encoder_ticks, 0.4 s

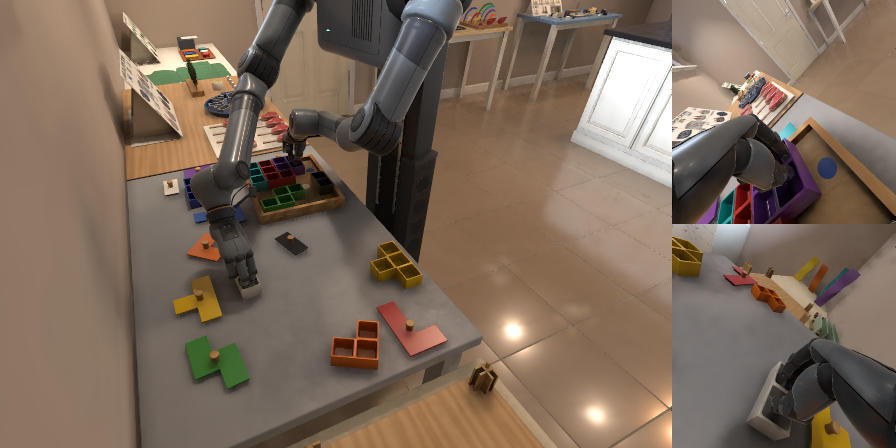R joints 47 0 -60 44 74 -37 -47, 551 137 31, 2 8 -100, 21 97 8, 15, tips 17 31 123, 25 63 125, 6 63 125, -13 40 66. L joints 38 11 -105 97 23 -33 3, 166 -216 52, 7 -13 -99, 36 93 -10, 0, tips 17 -40 124, 24 -56 124, 6 -55 125, -14 -43 56. Torso joints 889. Base. Camera 801 772 674, -50 -62 -61, -77 63 0
2577,2051,1362,2550,2894,1629,1509,15,17,31,123,25,63,125,6,63,125,-13,40,66,2478,2171,852,3151,2311,1676,2085,0,17,-40,124,24,-56,124,6,-55,125,-14,-43,56,889,0,0,2048

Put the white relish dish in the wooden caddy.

2578,2050,1362,2549,2894,1629,1510,8,17,36,123,25,58,125,6,57,124,-13,40,67,2475,2168,852,3144,2308,1681,2084,0,19,-57,118,23,-47,121,6,-46,121,-13,-43,56,889,0,0,2048
